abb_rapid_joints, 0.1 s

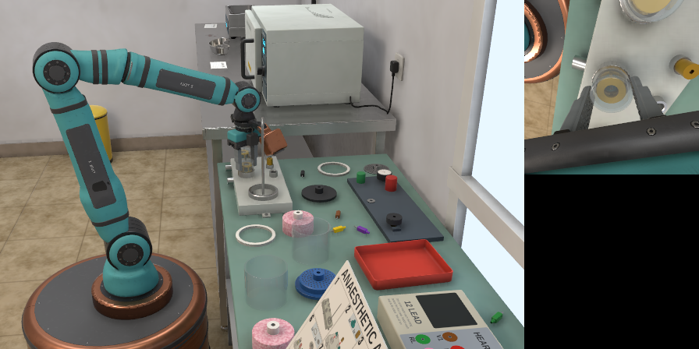R joints -25 -17 127 0 70 70, 422 169 75, 0 0 -100, 70 71 0, 50. Base. Camera 685 -1605 849, -11 90 -41, 99 11 -1
MoveAbsJ [-25.2,-17.4,127.1,-0.3,70.1,70.0], vmax, fine, tool0;
g_MoveTo 49.7;
Set_base [0.0,0.0,0.0];

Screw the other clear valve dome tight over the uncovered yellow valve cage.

MoveAbsJ [-25.3,-17.4,127.1,-0.3,70.2,70.0], vmax, fine, tool0;
g_MoveTo 64.7;
Set_base [0.2,-0.1,0.0];
